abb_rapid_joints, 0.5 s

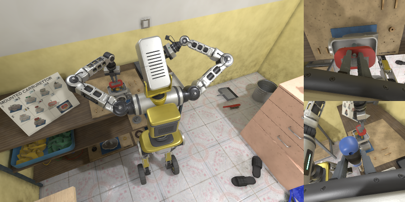R joints 139 63 -104 118 -27 58 -33, 324 -85 402, 5 83 -56, 100 -6 -1, 32. L joints 124 52 -111 108 111 -90 40, 410 229 218, 0 0 -100, -20 -98 0, 16. Torso joints 421. Base. Camera -554 189 1057, 63 -16 -76, -27 -96 -1
T_ROB_R: MoveAbsJ [139.3,63.0,-103.7,118.1,-27.0,57.6,-33.1], vmax, fine, tool0;
T_ROB_R: g_MoveTo 32.4;
T_ROB_L: MoveAbsJ [124.2,52.0,-111.5,107.9,111.4,-89.7,40.2], vmax, fine, tool0;
T_ROB_L: g_MoveTo 15.7;
Set_torso [421.4];
Set_base [0.0,0.0,0.0];

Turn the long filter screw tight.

T_ROB_R: MoveAbsJ [139.4,63.0,-103.6,118.0,-26.9,57.7,-33.0], vmax, fine, tool0;
T_ROB_R: g_MoveTo 22.5;
T_ROB_L: MoveAbsJ [130.2,50.1,-119.1,108.0,114.3,-86.0,106.9], vmax, fine, tool0;
